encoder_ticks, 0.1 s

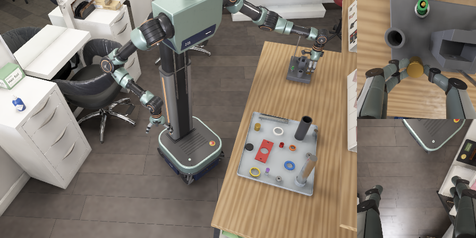R joints -49 31 119 22 -68 -34, 159 -338 816, 0 0 -100, 64 77 0, 126, tips 0 -75 146, 12 74 147, -12 74 147. L joints 27 47 44 -139 83 92, 451 650 917, 0 0 -100, -56 83 0, 23, tips 0 20 145, 12 -21 146, -12 -20 147. Torso joints 850. Base. Camera 1074 -809 2129, -53 36 -77, 62 79 -6
1495,2406,3405,2296,1277,1660,126,0,-75,146,12,74,147,-12,74,147,2351,2578,2552,467,2989,3100,23,0,20,145,12,-21,146,-12,-20,147,850,0,0,2048

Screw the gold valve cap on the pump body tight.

1495,2406,3405,2296,1277,1661,126,0,-75,146,12,74,147,-12,74,147,2355,2576,2549,463,2991,2783,8,0,8,141,12,-12,144,-12,-10,144,850,0,0,2048
